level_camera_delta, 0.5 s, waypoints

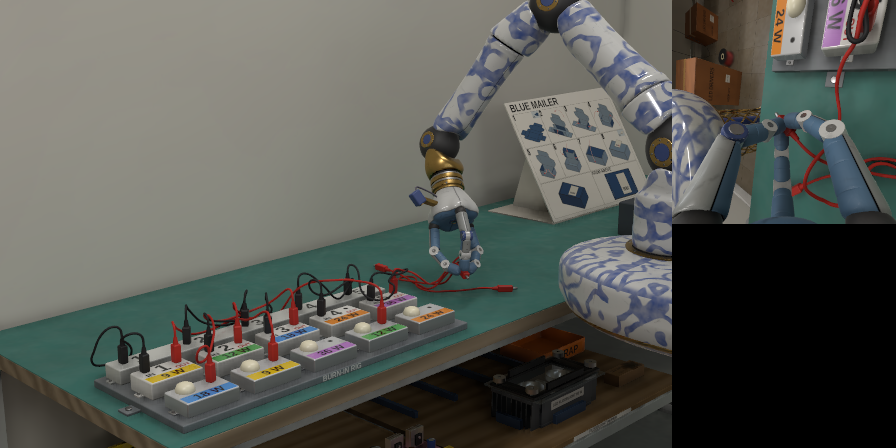R 212 526 1783, 11 75 -65, -20 66 73, 3, tips 0 -6 143, 11 2 145, -11 3 145. Base. Camera 599, 0 24 97, 100 2 0

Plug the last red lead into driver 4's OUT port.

R455378533507483530507t500510495i473491481m527491482 B500500500
